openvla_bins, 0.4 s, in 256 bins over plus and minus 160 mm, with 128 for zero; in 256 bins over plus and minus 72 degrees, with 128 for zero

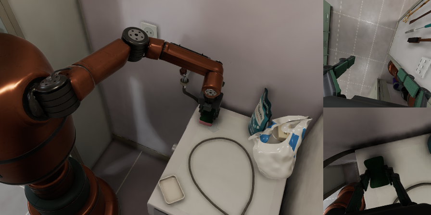R 226 30 1352, 9 45 89, 92 29 -25, 50. L -992 -677 1330, 1 63 77, 90 33 -28, 138. Camera 1944, -1 -63 -77

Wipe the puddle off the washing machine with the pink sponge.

150 144 114 128 128 128 91 128 128 128 128 128 128 255
